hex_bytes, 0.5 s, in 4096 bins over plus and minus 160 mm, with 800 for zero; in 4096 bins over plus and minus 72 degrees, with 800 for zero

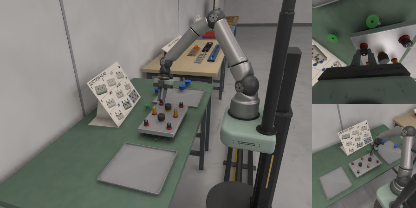R 2 604 1308, -17 93 -33, 89 0 -45, 21. Base. Camera 700, -2 44 90, 100 5 0

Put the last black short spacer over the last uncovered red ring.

81B7FE847800800800ACD800800800
